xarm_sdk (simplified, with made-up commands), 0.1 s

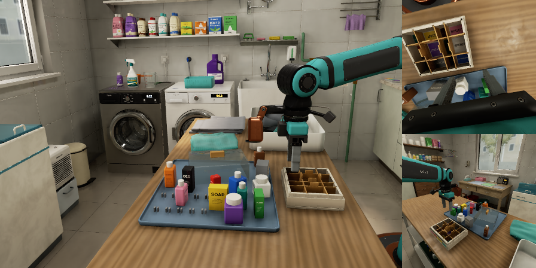R 540 298 957, 0 0 -100, -17 99 0, 62. Base. Camera 541 1150 1293, 28 -91 -29, -96 -29 -3
arm.set_servo_cartesian([539.6, 297.6, 957.2, -179.9, 0.0, -170.4])
arm.set_gripper_position(482)
base.move(0.0, 0.0, 0.0)

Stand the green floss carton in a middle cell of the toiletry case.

arm.set_servo_cartesian([600.4, 350.2, 952.2, -179.9, -0.1, -168.4])
base.move(0.1, 0.2, 0.0)
